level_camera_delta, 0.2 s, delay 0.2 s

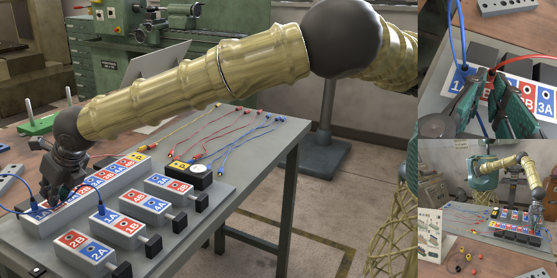R -360 457 697, -47 83 31, 54 -1 84, 14. Camera 548, 0 42 91, 100 1 0

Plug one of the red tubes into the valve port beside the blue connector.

R501507500500500499486
